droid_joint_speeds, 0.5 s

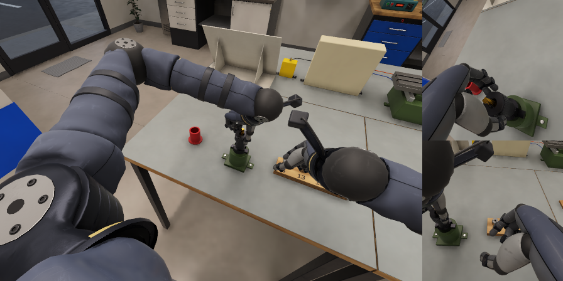R joints 83 20 -86 120 43 -80 118, 456 92 1062, 0 50 -87, 100 -8 -5, 19, tips 15 23 124, 15 70 125, 7 43 74, -10 40 66, -21 39 60. L joints 96 44 -106 112 60 -99 126, 526 251 1003, 1 -1 -100, -53 -85 0, 45, tips 15 -17 124, 24 -76 126, 6 -76 126, -10 -40 66, -22 -39 59. Torso joints 742. Base. Camera 112 50 1454, 53 43 -73, 62 -78 0

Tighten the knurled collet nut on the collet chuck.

[-0.01, 0.00, -0.01, 0.00, -0.01, 0.00, 0.01, 0.80, 0.000, 0.000, 0.000, 0.000, 0.000, 0.000, 0.000, 0.000, 0.000, 0.000, 0.000, 0.000, 0.000, 0.000, 0.000, 0.25, -0.45, -0.42, -0.73, 1.09, -0.14, 1.26, 0.54, 0.000, 0.000, 0.000, 0.000, 0.000, 0.000, 0.000, 0.000, 0.000, 0.000, 0.000, 0.000, 0.000, 0.000, 0.000, 0.004, 0.000, 0.000, 0.000]
